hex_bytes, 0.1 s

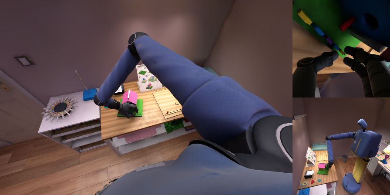R -109 847 522, 54 81 21, 52 -52 68, 12, tips 0 -18 177, 15 16 178, -15 16 178. Base. Head -22 50. Camera 912, 0 77 64, 100 0 0

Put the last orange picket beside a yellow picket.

7B685B794800800800EC1800800800800800800800800800800800800800800
